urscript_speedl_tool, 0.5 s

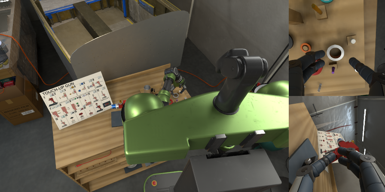R -26 1056 669, -99 -15 2, 15 -97 21, 4, tips 0 -11 146, 12 10 147, -12 9 146. L 244 1118 899, -1 100 -1, 99 1 11, 51, tips 0 35 146, 12 -33 146, -12 -33 146. Base. Camera 2066, -1 79 61, 100 1 0

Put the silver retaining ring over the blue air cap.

speedl(in_tool([0.000, -0.002, 0.003, 0.00, 0.00, 0.00]), a=5) # right
rq_move(248) # right
set_thumb([0.000, 0.000, 0.000]) # right
set_index([0.000, 0.000, 0.000]) # right
set_middle([0.000, 0.000, 0.000]) # right
speedl(in_tool([0.001, -0.002, 0.001, 0.00, 0.00, 0.00]), a=5) # left
rq_move(151) # left
set_thumb([0.000, 0.000, 0.000]) # left
set_index([0.000, 0.000, 0.000]) # left
set_middle([0.000, 0.000, 0.000]) # left
set_base([0.000, 0.000, 0.000])
